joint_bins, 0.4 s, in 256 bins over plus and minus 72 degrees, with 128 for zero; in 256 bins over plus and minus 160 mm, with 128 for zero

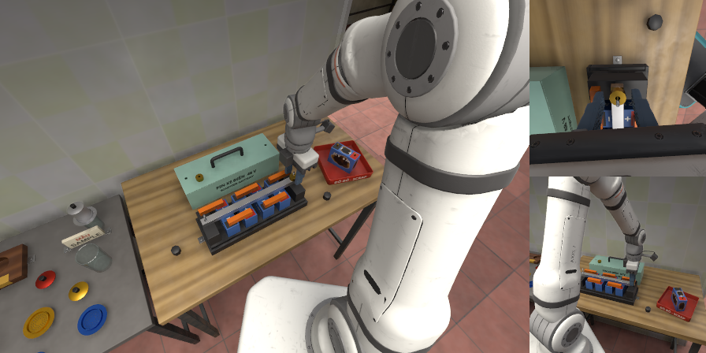R joints -21 13 126 0 41 69, 433 140 858, 0 0 -100, -74 -67 0, 36. Torso joints 387. Base. Head 8 53. Camera -2 161 1410, 60 9 -79, 14 -99 0

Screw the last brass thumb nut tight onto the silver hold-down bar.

128 121 124 128 140 127 84 128 128 128 128 128 128
